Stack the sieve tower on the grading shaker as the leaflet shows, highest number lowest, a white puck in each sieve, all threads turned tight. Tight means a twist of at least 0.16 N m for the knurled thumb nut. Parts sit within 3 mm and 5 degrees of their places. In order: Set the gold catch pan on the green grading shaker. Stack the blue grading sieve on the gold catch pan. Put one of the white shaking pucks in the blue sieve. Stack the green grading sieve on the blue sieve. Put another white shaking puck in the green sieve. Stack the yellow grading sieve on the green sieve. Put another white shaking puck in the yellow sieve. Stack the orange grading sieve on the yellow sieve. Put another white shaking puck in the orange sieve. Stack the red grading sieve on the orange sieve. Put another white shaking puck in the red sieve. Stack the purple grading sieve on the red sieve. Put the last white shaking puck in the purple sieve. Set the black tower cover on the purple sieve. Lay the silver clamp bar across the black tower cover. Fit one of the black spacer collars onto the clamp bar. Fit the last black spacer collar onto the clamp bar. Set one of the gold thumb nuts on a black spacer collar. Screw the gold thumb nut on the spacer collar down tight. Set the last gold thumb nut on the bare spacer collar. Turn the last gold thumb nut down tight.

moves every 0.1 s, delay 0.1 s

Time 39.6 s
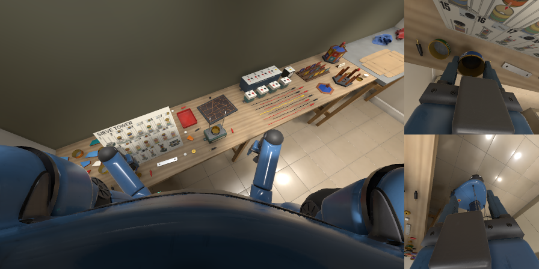C561 R575687313499600500589500453068e553650240 L394699298499600500584501554057e449650240

B507488500
hold
hold
hold
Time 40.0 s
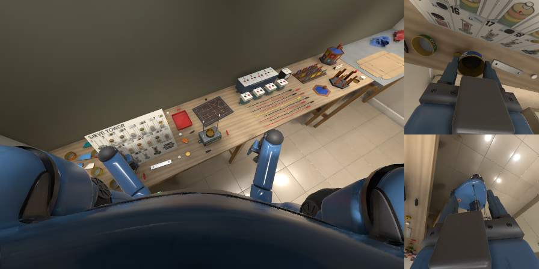C561 R576687314500600500589500453068e554651240 L395699298500600500584500554057e449650240

hold
hold
hold
hold
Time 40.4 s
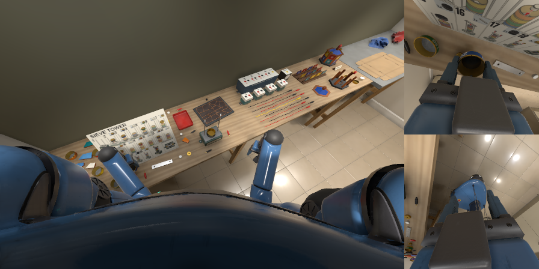C561 R577687314500600500589500453068e555651240 L395699299500600500584500554057e450650241

hold
hold
L500500500
L504498504500501500500
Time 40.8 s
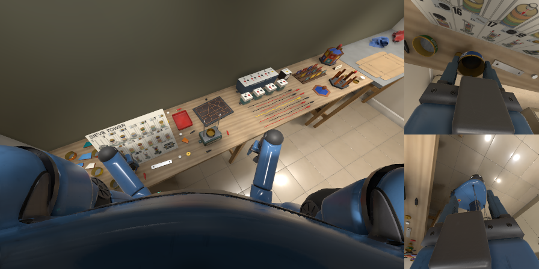C561 R577687314500600500589500453068e555651240 L395699299500600500584500554057e450650241

L510496510500503500500
L520493518500506500500
L529491526500509500500
L538489531500511500500
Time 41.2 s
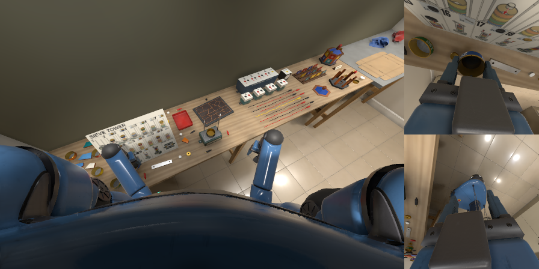C561 R577687314500600500589500453068e554651240 L400698303500600500587500550057e449650241

L545488534500512499500
L549487535501514499500
L550487534501514499500
L550487534500514499500
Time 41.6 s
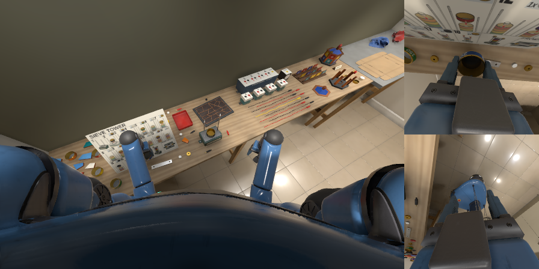C561 R577687314500600500589500453068e555651240 L422692319499600500595500530057e446651246

L550487535500513499500
L549486536500513499500
L548485536500513499500
L548485537500513500500
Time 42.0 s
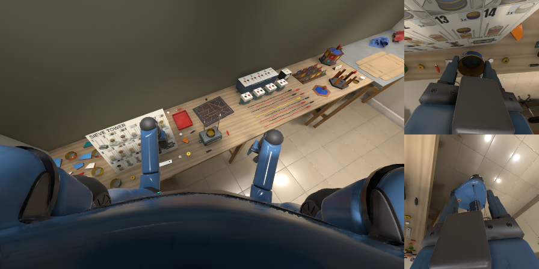C561 R577687314500600500589500453068e555651240 L443687335500600500599500510057e446649260

L547485538500512500500
L545484539501512499500
L544483541501512499500
L543483542500512499500
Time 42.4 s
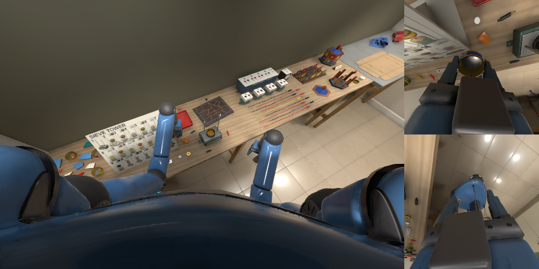C561 R577687314500600500589500453068e555651240 L463680351500600500600500492057e453644278

L542483542500512500500
L543485540501513500500
L545487536501513499500
L544492525501513499500
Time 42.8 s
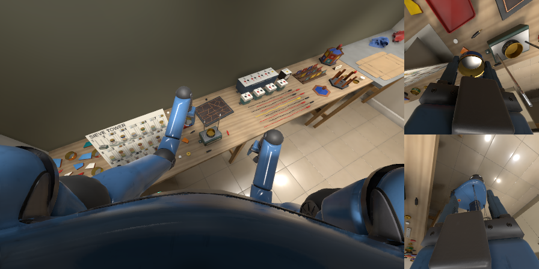C561 R577687314500600500589500453068e555651240 L482674369500600500596500473057e463632297

L540496515501512500500
L529499507500509500500
L516500502500505499500
L507501500
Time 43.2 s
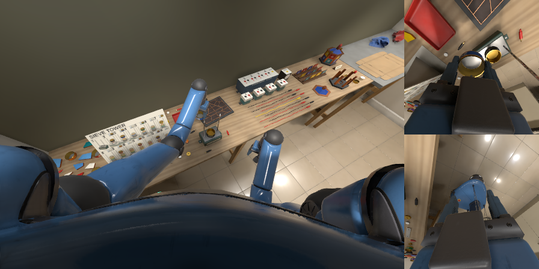C561 R576687314500600500589500453068e554651240 L497672376500600500591500458057e469626302

L502500500500501500500
hold
L500500500
hold
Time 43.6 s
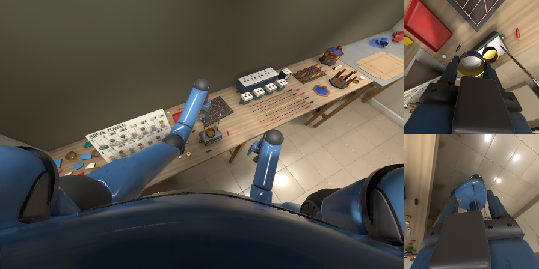C561 R577687314500600500589500453068e555651240 L499673376500600500590500457057e470626302

hold
hold
hold
L500499500
hold
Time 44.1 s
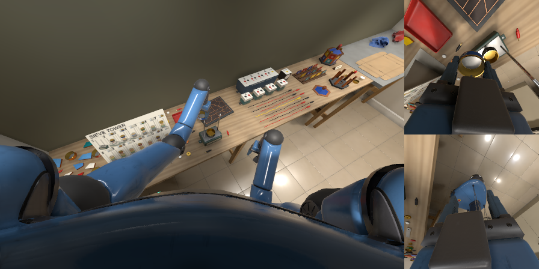C561 R577687314500600500589500453068e555651240 L499673376500600500590500457057e470626302

L500499500
L500499500
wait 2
L504502495500502500500
L509505490500504500500
L517509482500507500500
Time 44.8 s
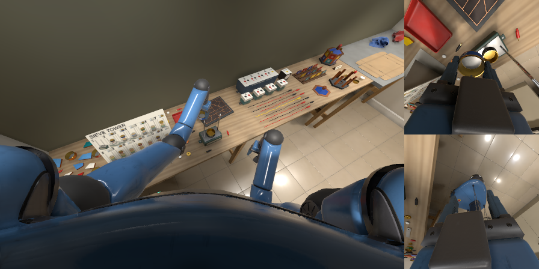C561 R577687314500600500589500453068e555651240 L500673374500600500589500455057e470627301

L524513476501510500500
L526519475501505500500
L523524478500497499500
L517530485499493499500
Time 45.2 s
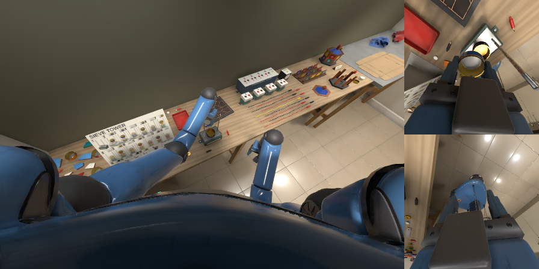C561 R577687314500600500589500453068e554651240 L510680365500600501585501448057e473631294

L511532492500491500500
L506521497500494500500
L501509499
L500504500
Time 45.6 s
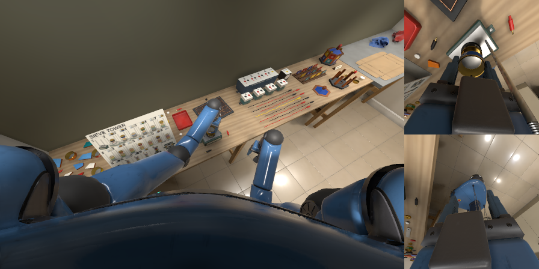C561 R577687314500600500589500453068e555651240 L514691362500600500590500456057e474632292

L500505500
L500504500
L499503500
L499502500
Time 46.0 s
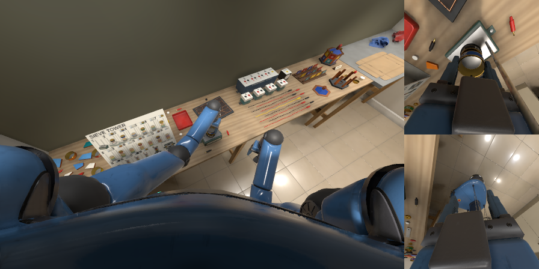C561 R577687314500600500589500453068e554651240 L514693362500600500590500456057e474631293

L500501500
hold
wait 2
L500500500
L499501499
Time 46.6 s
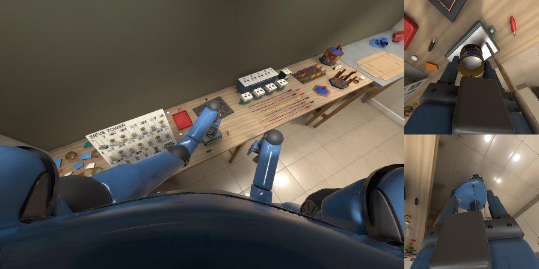C561 R577687314500600500589500453068e554651240 L514694362500600500590500456057e474631293

L499502499
L499504500
L500504500
L500504500
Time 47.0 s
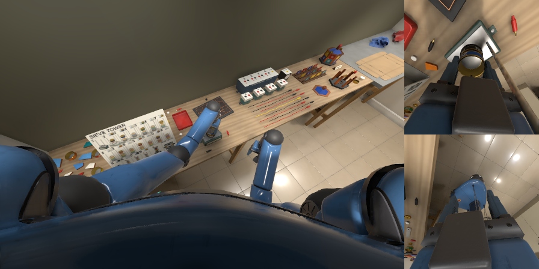C561 R577687314500600500589500453068e555651240 L514696362500600500590500456057e474632292

L500504500
L500503500
L500502500
hold
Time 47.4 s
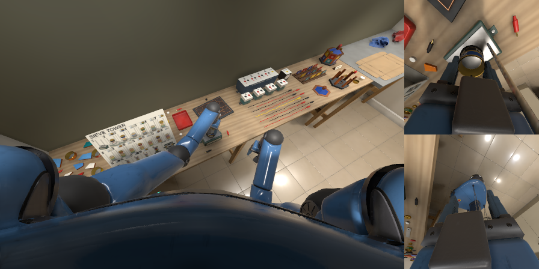C561 R577687314500600500589500453068e554651240 L514697362500600500590500456057e474631293

hold
L500500499500500500511
hold
L500500500
hold
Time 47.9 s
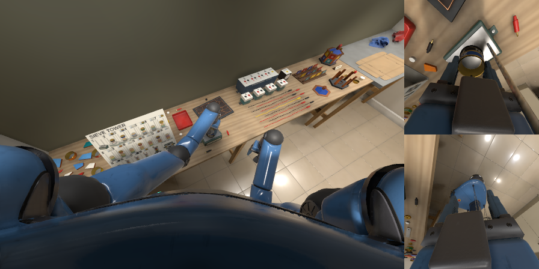C561 R577687314500600500589500453068e555651240 L514697362500600500590500456068e474631293

hold
hold
L500498500
L500493500
L500487500
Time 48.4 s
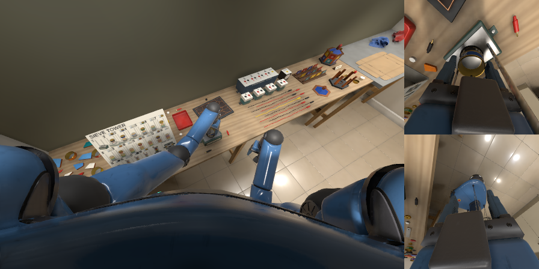C561 R577687314500600500589500453068e555651240 L514697362500600500590500456068e474631293

L499478500
L498471500
L492464505500501500500
L483461510
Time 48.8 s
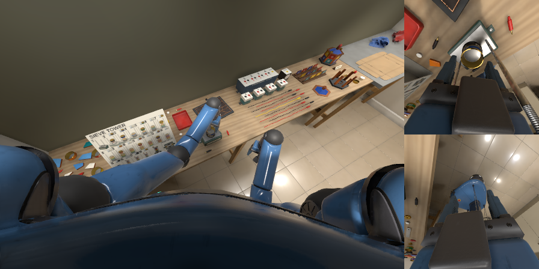C561 R577687314500600500589500453068e554651240 L512684363500600500590500456068e474632293

L469466517500499500500
L457475520500496500466
L453486514500492500500
L453497503500490500500
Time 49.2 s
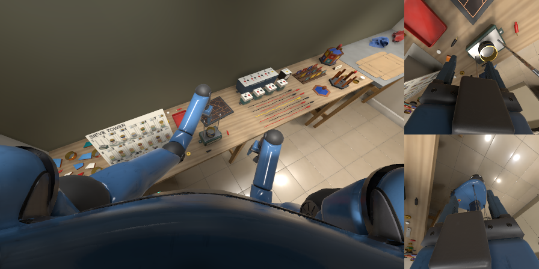C561 R577687314500600500589500453068e554651240 L496672370501600501592500461068e467631296

L456511485500491501500
L460521470500493501500
L467527458500494500500
L474530452500495500500
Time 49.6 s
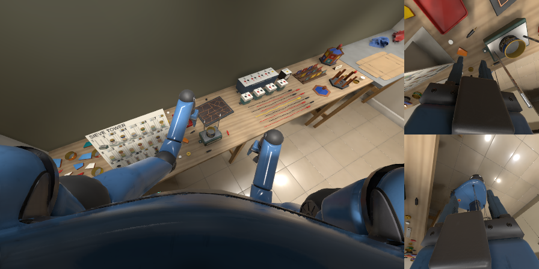C561 R577687314500600500589500453068e555651240 L478680358501600501596500472034e457641283

L477532451499495501500
L478532452499495501500
L478534452500495500500
L478535455500495500500
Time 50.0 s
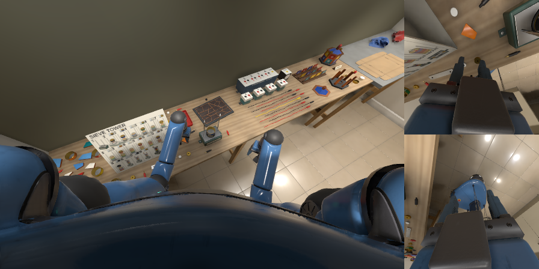C561 R577687314500600500589500453068e555651240 L470693339500600500598500479034e452648266

L482535462500496500500
L486532470500497500500
L491523482
L496513493500499500500
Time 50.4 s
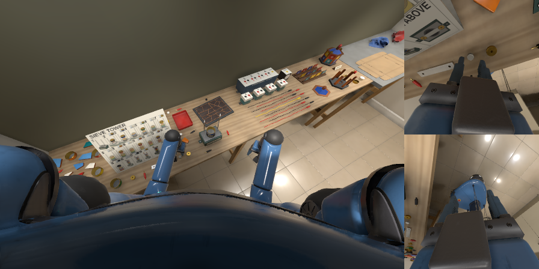C561 R577687314500600500589500453068e555651241 L462708324500600501599500485034e447651245

L499507498
L500504500
L501502500
L500501500
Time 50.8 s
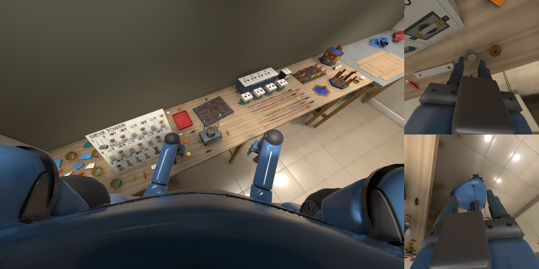C561 R577687314500600500589500453068e554650240 L462710323500600501599500485034e446651244

L500501500
hold
hold
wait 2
L500504500
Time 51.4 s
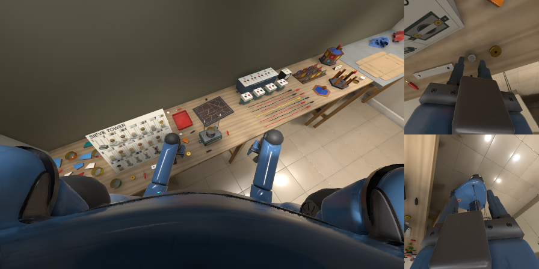C561 R577687314500600500589500453068e554651240 L462711323500600501599500485034e447651244

L501509500
L501512500
L500513501
L500510500
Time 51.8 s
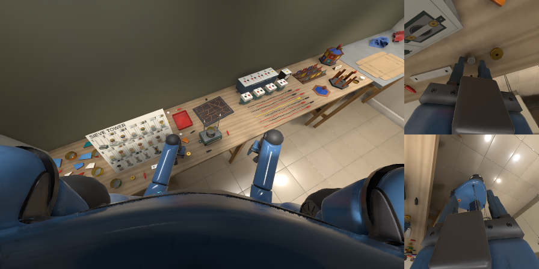C561 R577687314500600500589500453068e555651240 L462716323500600500599500485034e447651245

L500506500500500500465
hold
L500501500
hold
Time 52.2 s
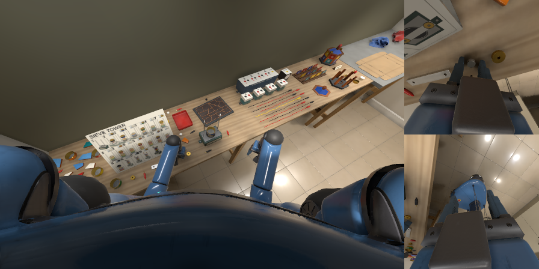C561 R577687314500600500589500453068e555651240 L462717323500600500599500485034e447651245

hold
hold
hold
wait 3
L500492500
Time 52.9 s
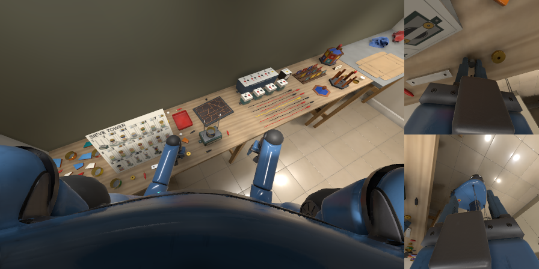C561 R577687314500600500589500453068e555651240 L462718323500600500599500485018e447651245

L501484502
L505473510500502500500
L509464520500504501500
L514458532499507501500
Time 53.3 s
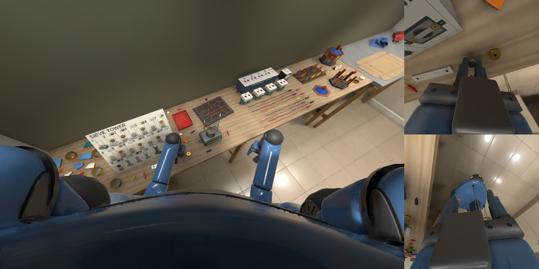C561 R577687314500600500589500453068e555651240 L464709327500600501599500483018e448650249

L518457540499509500500
L520457545500511500500
L520458546500512500500
L521459545500512500500
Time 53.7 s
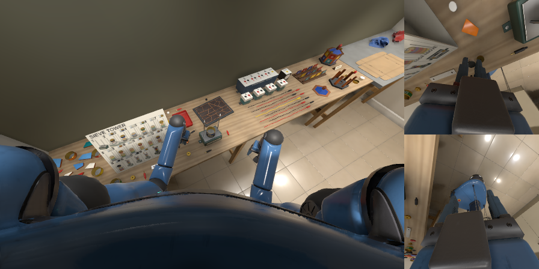C561 R577687314500600500589500453068e554651240 L471690344500600500595501469018e453646271

L524461544500513500500
L532466541500511500500
L541472536500508499500
L552485523
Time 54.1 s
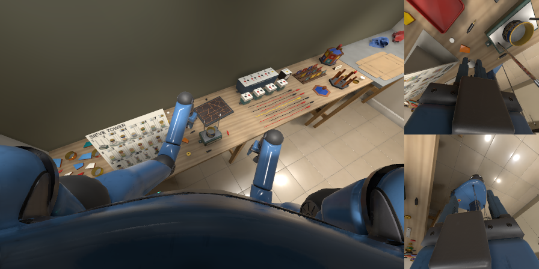C561 R577687314500600500589500453068e555651240 L484674363500600500588500453018e463635292

L558498509
L556514494501499500500
L548527484501497500500
L531537484500496500500
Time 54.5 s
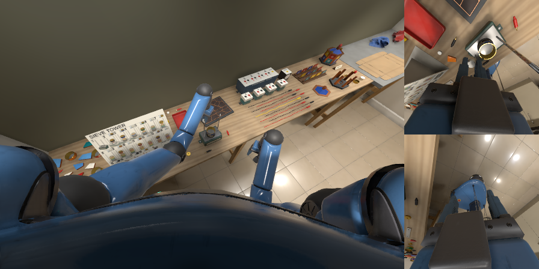C561 R576687314500600500589500453068e554651240 L508676365499600500588500452018e473630294

L515538490500496499500
L505526495500497499500
L501512498
L500506500
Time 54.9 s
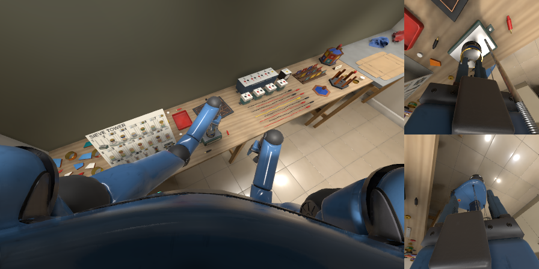C561 R577687314500600500589500453068e555651240 L514688362500600500590500456018e475631293

L499506500
L499505499
L500504499
L500503500
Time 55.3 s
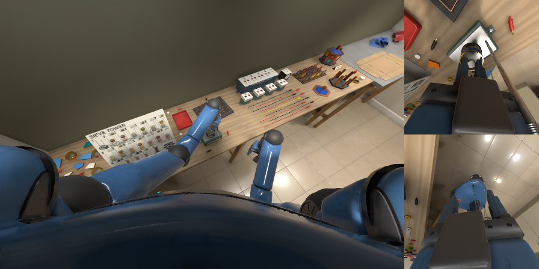C561 R577687314500600500589500453068e554651240 L514691362500600500590500456018e474631293

hold
hold
hold
hold
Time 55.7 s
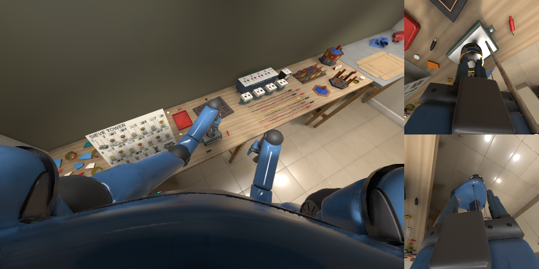C561 R577687314500600500589500453068e554651240 L514691362500600500590500456018e475631293

hold
L499501500
L499502500
L500504500
L500505500
L500504500
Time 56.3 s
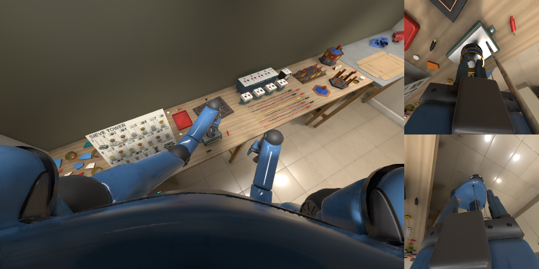C561 R577687314500600500589500453068e555651240 L514693362500600500590500456018e475631293

L500504499
L500505499
L500505500
L500504500
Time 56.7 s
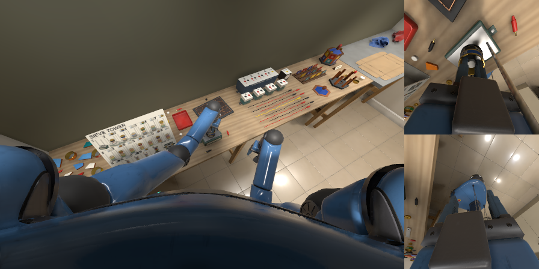C561 R577687314500600500589500453068e554651240 L514695362500600500590500456018e475631293

L500504500
L500505500
L500504500
hold
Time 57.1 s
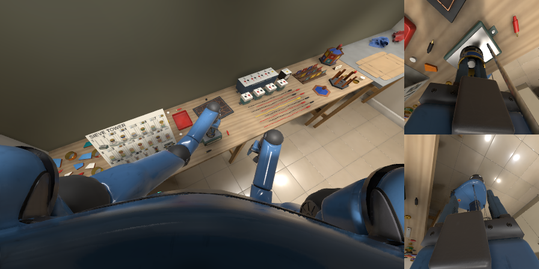C561 R577687314500600500589500453068e554651240 L514697362500600500590500456018e475631293

hold
hold
L500499500500500500510
L500499500500500500503
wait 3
